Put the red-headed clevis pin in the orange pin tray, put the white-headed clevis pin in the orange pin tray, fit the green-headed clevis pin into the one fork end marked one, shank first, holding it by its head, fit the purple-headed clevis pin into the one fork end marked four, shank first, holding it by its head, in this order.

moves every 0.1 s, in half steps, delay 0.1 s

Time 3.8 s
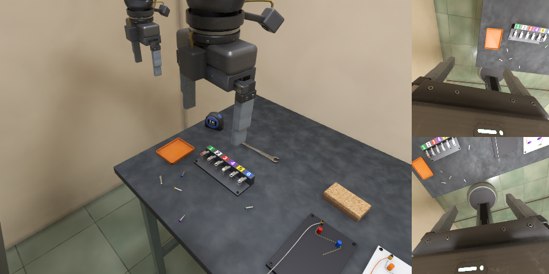C538 R503559334500600500560500420110e492463271 L459580435500600500560500420110e400499422

hold
R500494500 L500494500
R500482500e500482500 L500482500e500482500
R500466500e500464500 L500466498e500464500
R500452498e500454500 L500450498e500454500
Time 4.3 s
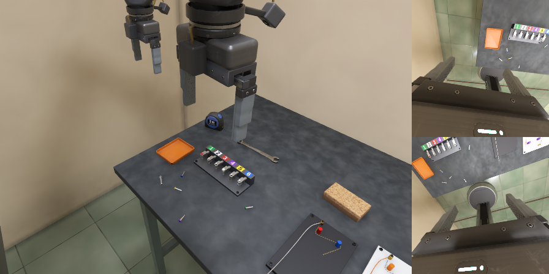C538 R504555334500600500560500420110e492460271 L459576435500600500561500420110e400495422

R498444498e497452496 L498444498e500452498
R500448500e498454498 L500448500e500454498
R500454500e500456500 L500454500e500454498
R500460500e500458500 L500460500e500458500
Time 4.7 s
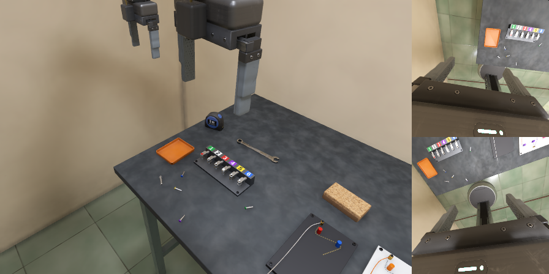C538 R503544334500600500560500420110e491450270 L459565435500600500561500420110e400485422

R500464500e502460502 L500464500e500460502
R500474500e505464505 L500474500e500468504
hold
hold
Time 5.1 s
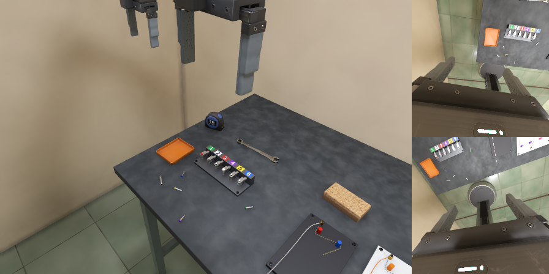C538 R503539334500600500560500420110e492443271 L459559435500600500561500420110e400479422

hold
hold
hold
L511520493500500500460
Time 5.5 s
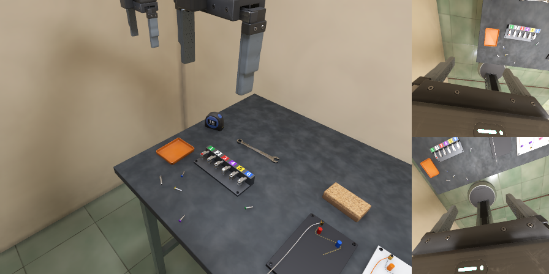C538 R503539334500600500560500420110e492443271 L459560435500600500561500420110e400479422

L522544487500502500460
L537570480500510500460
L547586475500516500460
L551596474500522500460e558548501
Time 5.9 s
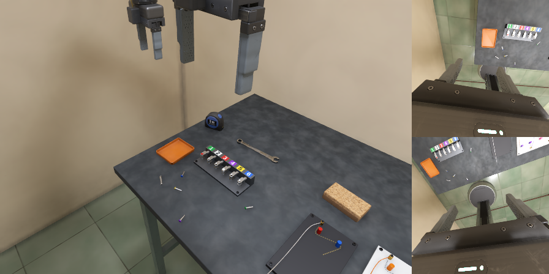C538 R503539334500600500560500420110e492443271 L466573431500600500555500417063e407486424

L552596472500524500460e558558501
L552598470500526498464e560572501
L552600472500524498500
L552602472500524498500
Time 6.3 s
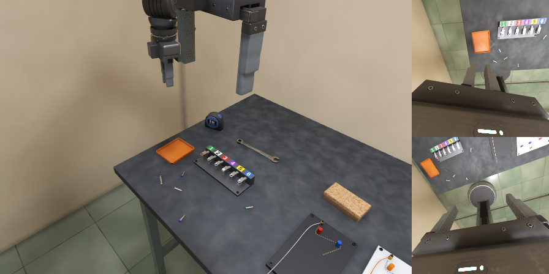C538 R503539334500600500560500420110e492443271 L477594425500600500540500408013e421500423

L552600472500526500500
L554600470500526500500e561576477
L554600470502526498500e560580471
R500500498 L552600472502524498500
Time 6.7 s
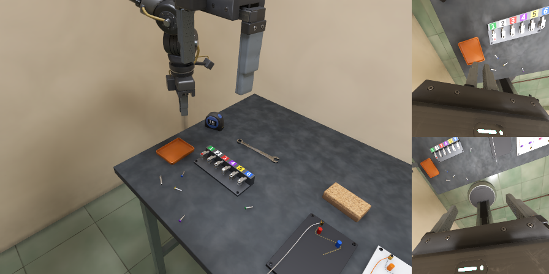C538 R504539334500600500560500420110e492443271 L488615419500600500522500402013e434516418

L551598474500524498500
L547594475500526498500e552580454
L539586480502526498500e542576455
L528572485502522500500e529570459
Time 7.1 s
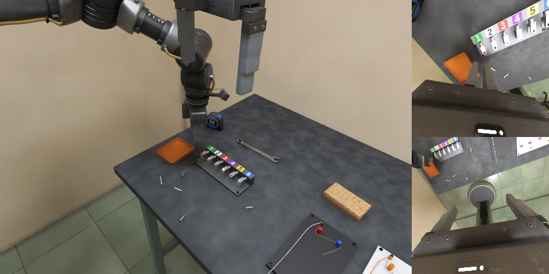C538 R504539334500600500560500420110e492443271 L498635414500600500504500400013e446533408

L515552492500516500500e517556472
L506528497500510498500
L502512500
hold
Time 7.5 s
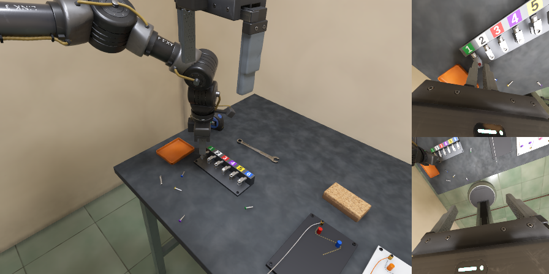C538 R503539334500600500560500420110e492443271 L500643413500600500496500400013e448540404

hold
hold
hold
hold
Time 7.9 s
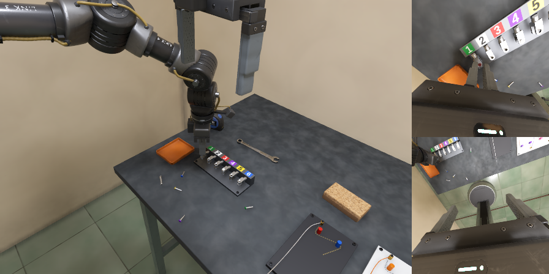C538 R504539334500600500560500420110e492443271 L500643413500600500496500400013e448540404

hold
L498506502500500502500
L498512502
L498512500
L500508500
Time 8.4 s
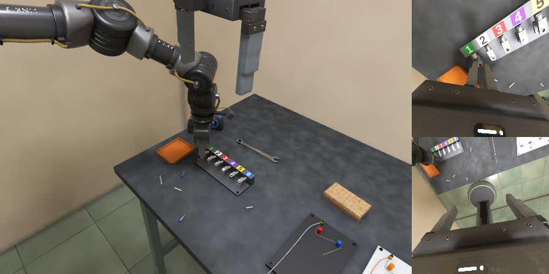C538 R503539334500600500560500420110e492443271 L500645413499600500496500400013e448542403

L500506500
L500506500
hold
hold
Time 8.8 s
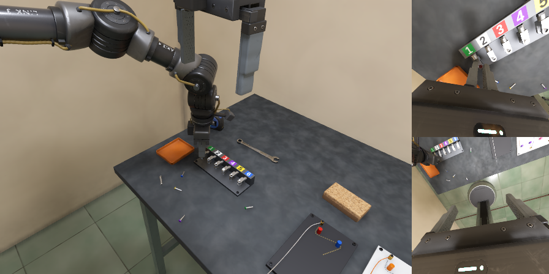C538 R503539334500600500560500420110e492443271 L500646413500600500496500400013e448543403

L500502500500500500487
hold
hold
hold
hold
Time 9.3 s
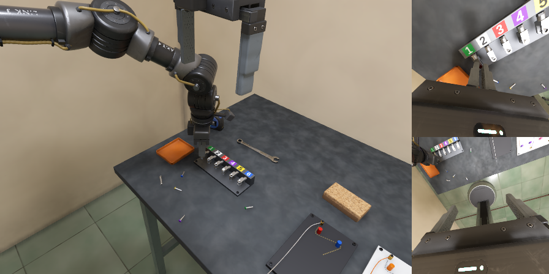C538 R503539334500600500560500420110e492443271 L500646413500600500496500400007e448543403

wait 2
L500500500
L500496500
L500492500
L500484500
L500480500
L500474500
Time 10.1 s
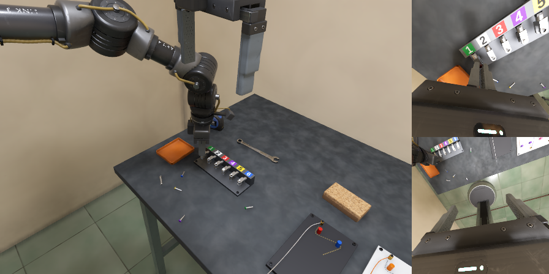C538 R503539334500600500560500420110e492443271 L500644413500600500496500400007e448541404

L498472502
L486474512501498492500
L475480525502494480500
L463488538502492470500
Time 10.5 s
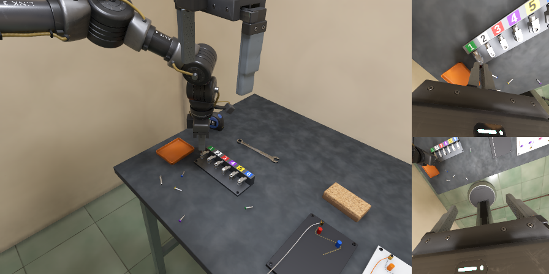C538 R504539334500600500560500420110e492443271 L498638415504600501497501400007e440536413

L457494543500490466500
L454502545501490462500e376504576
L457512541501490462500
L466522530501492462500
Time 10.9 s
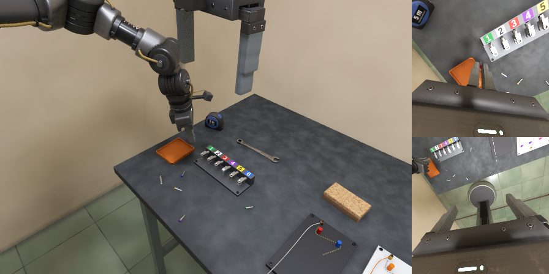C538 R503539334500600500561500420110e492443271 L489638424528596504505502400007e416537428

L478528519501492462500
L488530513500492464500
L493526507500492468500
L498516502500496480500
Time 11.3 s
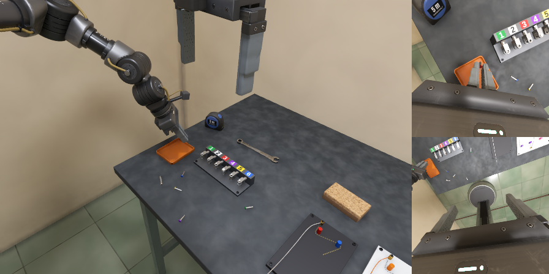C538 R503539334500600500560500420110e492443271 L485643428552585506511501401007e399546432

L500506500501498492500
L502502498500500498500
hold
hold
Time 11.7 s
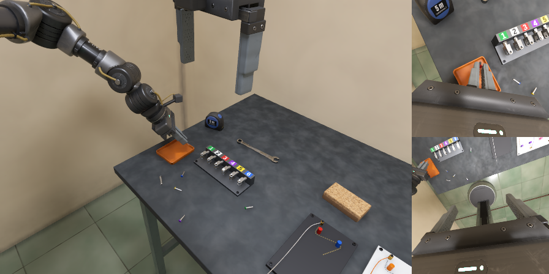C538 R503539334500600500560500420110e492443271 L485645428557582507513500401007e397548432

L498512500
L498524500
L494526497
L490520497e500508498
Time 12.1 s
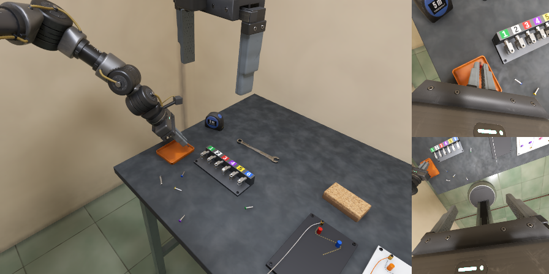C538 R503539334500600500560500420110e492443271 L485648428557582507513500401007e397551431

L488514499
L488510499
L490512499
L492510499
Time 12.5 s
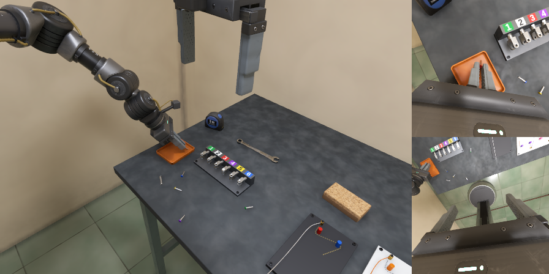C538 R503539334500600500560500420110e492443271 L482651428557582507513500401007e396552431

hold
L500502500500500500510
L500500500500500500507
hold
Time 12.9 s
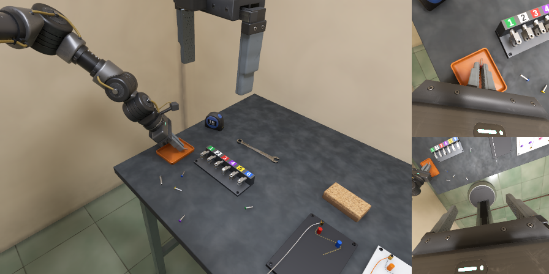C538 R503539334500600500560500420110e492443271 L482652428557582507513500401015e396552431

hold
hold
hold
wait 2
L504478497502502502500
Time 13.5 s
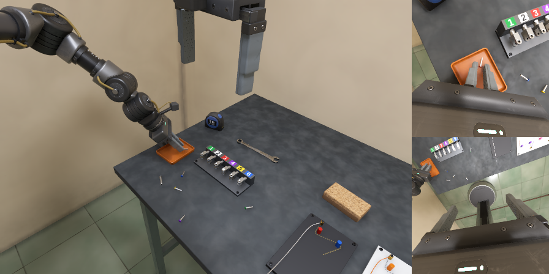C538 R503539334500600500560500420110e492443271 L482652428557582507513500401014e396552431

L511454489503504504500
L527444475504510515500
L543448459507518525500e580444491
L561462445509522529500e614450473
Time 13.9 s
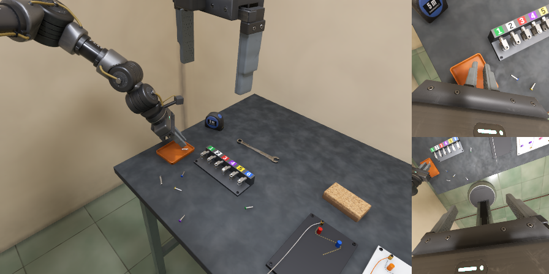C538 R503539334500600500560500420110e492443271 L487642423550587506505504400014e404543432

L568480438508522531500e626464457
L571490432506524531500e632474441
L568496434506526531500e634482425
L568498436504526531500
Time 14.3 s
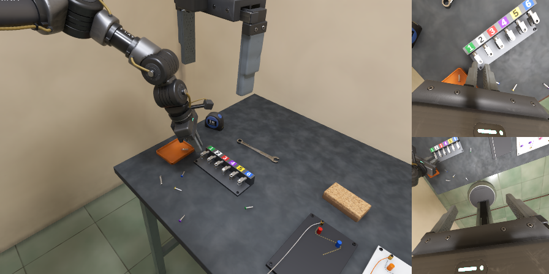C538 R504539334500600500560500420110e492443271 L501639409531595503486508401014e430538420

L566500437505524529500
L559506443503524529500
L550512454501526528500
L534518466499524526500
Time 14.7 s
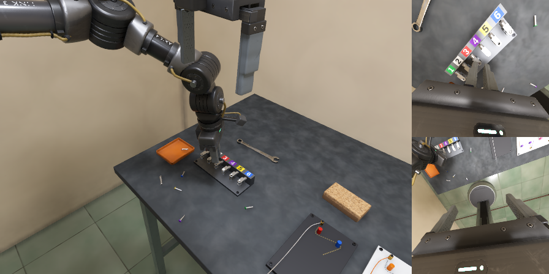C538 R504539334500600500560500420110e492443271 L513640398510599501466504406014e453539398

L523520477499520522500
L511514489501512512500
L506504497
L500502504
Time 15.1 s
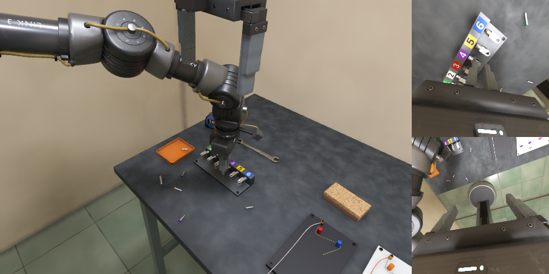C538 R504539334500600500560500420110e492443271 L517643394500600500457500410014e462545381

hold
hold
hold
hold
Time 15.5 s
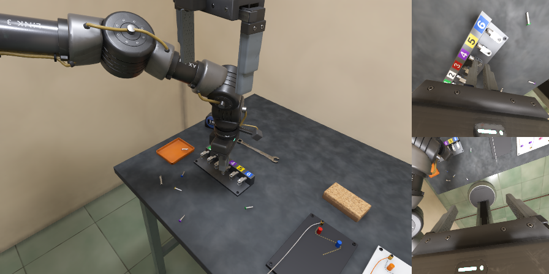C538 R503539334500600500560500420110e492443271 L517643395500600500457500410014e462545381

L500504502
L499510506
L498512504500500502500
L500510502
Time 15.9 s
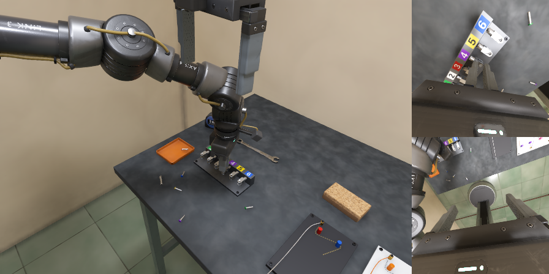C538 R503539334500600500560500420110e492443271 L516645395500600500457500410014e462547380

L500508498
L500506500
hold
hold
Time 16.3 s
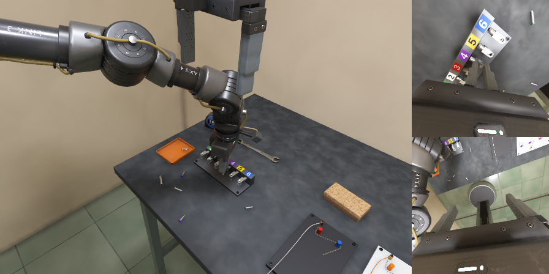C538 R503539334500600500560500420110e492443271 L517646395500600500457500410014e462549378

L500504500500500500486
hold
hold
hold
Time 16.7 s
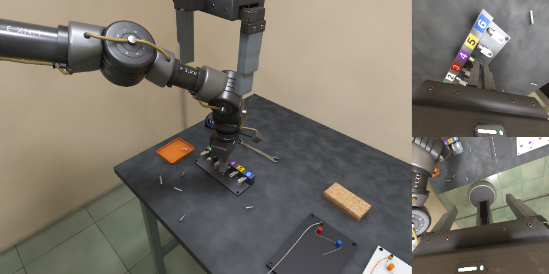C538 R503539334500600500560500420110e492443271 L516646395500600500457500410007e462549378

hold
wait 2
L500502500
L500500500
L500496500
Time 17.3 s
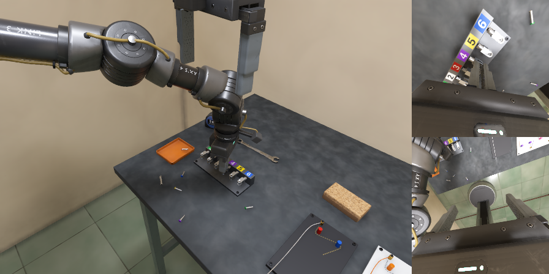C538 R503539334500600500560500420110e492443271 L516646395500600500457500410007e462548379

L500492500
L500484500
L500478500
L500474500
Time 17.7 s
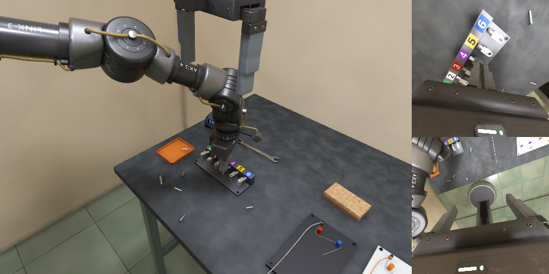C538 R503539334500600500560500420110e492443271 L516644395500600500457500410008e462545381

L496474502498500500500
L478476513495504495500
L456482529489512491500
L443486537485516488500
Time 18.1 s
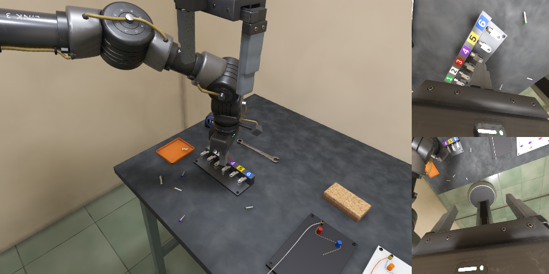C538 R504539334500600500560500420110e492443271 L514639397502600498455499411000e456539394

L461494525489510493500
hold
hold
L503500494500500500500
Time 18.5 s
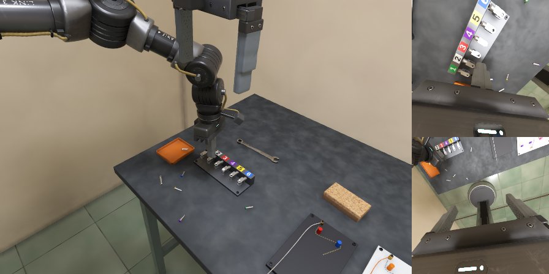C538 R503539335500600500561500420110e492443271 L507637401506599492450496414000e449537403

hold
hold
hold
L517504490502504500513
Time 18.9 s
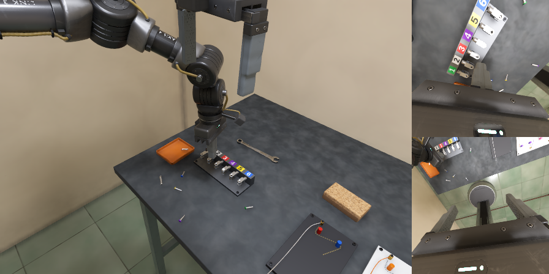C538 R503539334500600500560500420110e492443271 L507637401506599492450496414000e449537403

L535508476504512502500
L542516471507522505500
L537518478509530505500
L524520485509534505500
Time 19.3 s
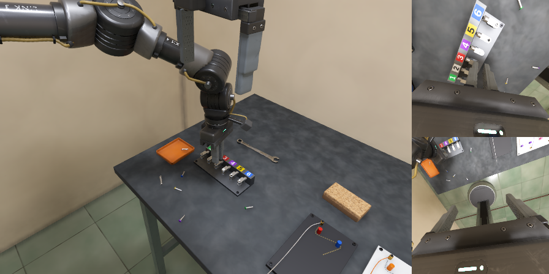C538 R504539334500600500560500420110e492443271 L514640397503600495441498420013e458541390

L511520493509532505500
L502514498506520503500
L500508500e504514486
L500504500
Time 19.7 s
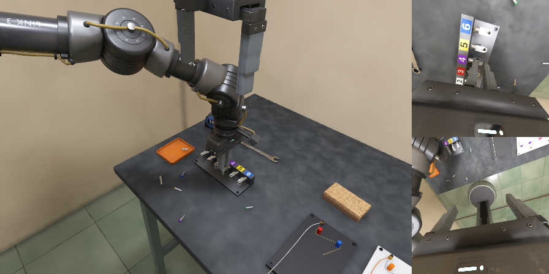C538 R503539334500600500560500420110e492443271 L516643395500600499427499432013e462545382

hold
hold
hold
hold
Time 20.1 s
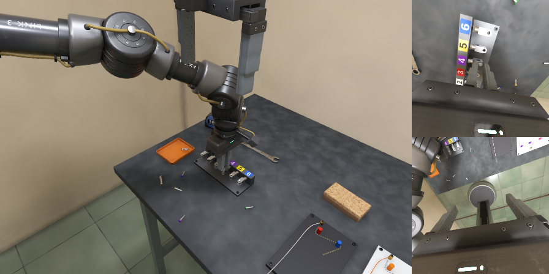C538 R503539334500600500560500420110e492443271 L516644395500600499427499432013e462545381

L502504500502500498500
L504508498
L502510498
L500508498
L500506500
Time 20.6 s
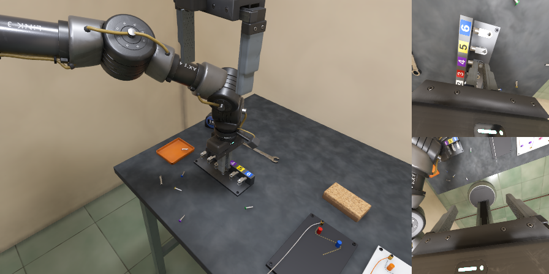C538 R503539334500600500560500420110e492443271 L517645395501600500427501432013e462547380

L500506500
hold
L500502500500500500487
hold
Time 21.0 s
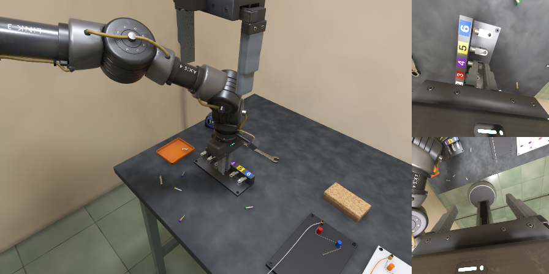C538 R503539334500600500560500420110e492443271 L517646395501600500427501432013e462548379

hold
hold
hold
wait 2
L500498500
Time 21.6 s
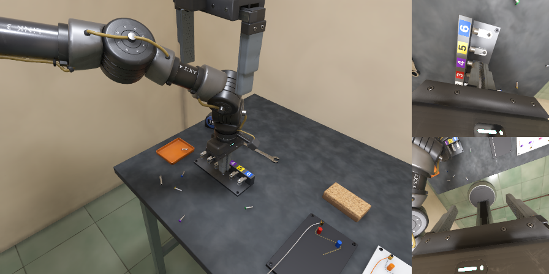C538 R503539334500600500560500420110e492443271 L517646395500600500427500432007e462548379

L500496500
L500492502
L500486500
L500478500
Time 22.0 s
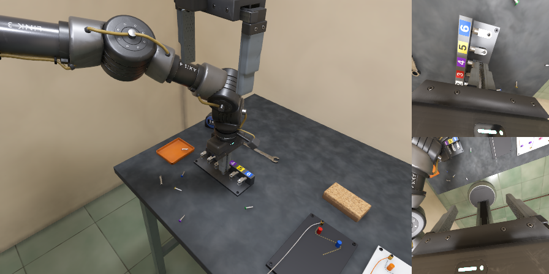C538 R504539334500600500560500420110e492443271 L517644395500600500427501432007e462546381

L500472500
L496472503
L478478515494500497500
L458482527489502493500
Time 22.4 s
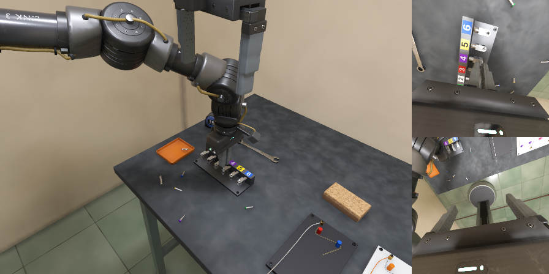C538 R504539334500600500560500420110e492443271 L515639396501600499427501432007e459540388

L434490542481504488500
L417494552476506483500
L408496557474506481500
L408498557474504479500
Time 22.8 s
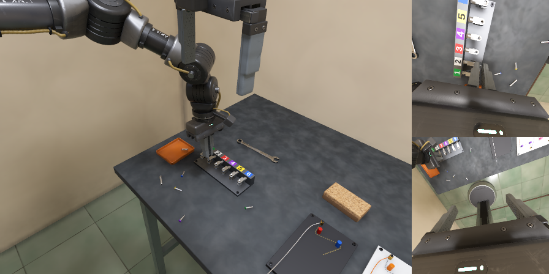C538 R503539334500600500560500420110e492443271 L500637406512598485424499435007e438537415

L409502555474504481500e373502583
L409506555474506481500
L417514552474506479500
L428526546474504479500
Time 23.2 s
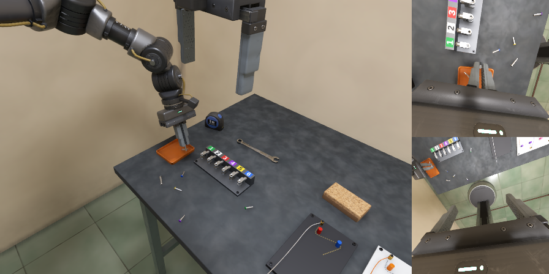C538 R503539334500600500560500420110e492443271 L481638417525591467422499438007e413539429

L450534532476504481500
L474536517480504483500
L491524505489502489500
hold
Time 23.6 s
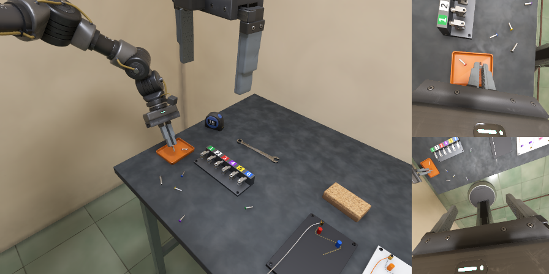C538 R503539334500600500560500420110e492443271 L474645422535582454420500440007e404547430

L500500500
L498500500
hold
hold
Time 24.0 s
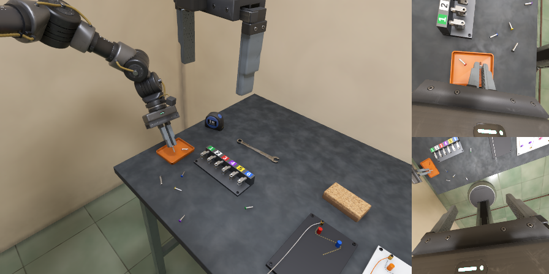C538 R503539334500600500560500420110e492443271 L474645422535582454420500440007e404547431

L500512500
L500524500
L498526504
L493520509
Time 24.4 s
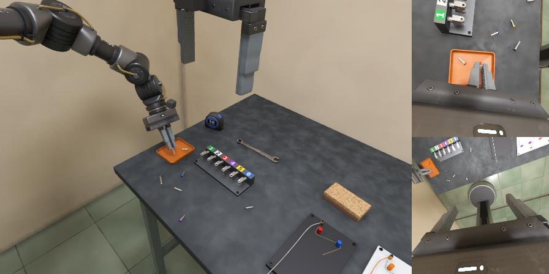C538 R504539334500600500560500420110e492443271 L474649423535582454420500440007e405550429

L491514509
L493512507
L495510505
L498508504
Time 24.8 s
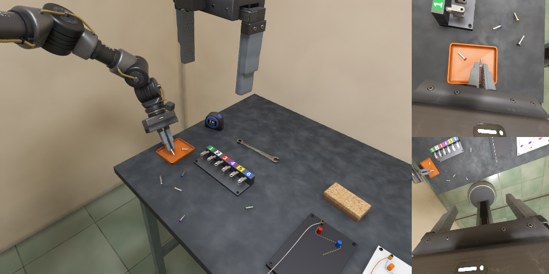C538 R503539334500600500560500420110e492443271 L472651424535582454420500440007e405552429

L498506502
L500502500500500500510
L500500500500500500507
L500500500
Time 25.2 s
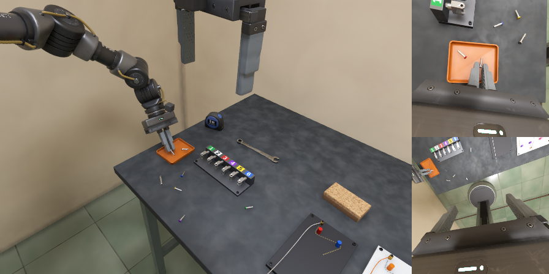C538 R503539334500600500560500420110e492443271 L472652425535582454420500440009e405552429

hold
hold
hold
L504480497500500500503
L511460491502502498500
